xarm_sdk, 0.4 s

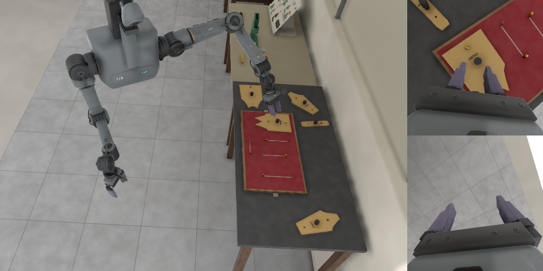R 447 -240 733, 12 15 -98, 68 -74 -3, 94. L 419 729 883, 51 16 -84, 28 -96 -1, 42. Base. Camera 1439 -314 2315, -55 31 -77, 43 90 5
right.set_servo_cartesian([446.6, -240.1, 733.3, -178.4, -11.0, 42.2])
right.set_gripper_position(850)
left.set_servo_cartesian([418.7, 728.7, 882.6, -179.5, -32.3, 16.2])
left.set_gripper_position(379)
base.move(0.0, 0.0, 0.0)

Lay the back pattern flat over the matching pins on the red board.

right.set_servo_cartesian([445.9, -240.7, 733.3, -178.4, -10.9, 42.2])
left.set_servo_cartesian([320.4, 721.5, 894.9, -180.1, -29.9, 15.2])
base.move(-0.1, 0.0, 0.0)
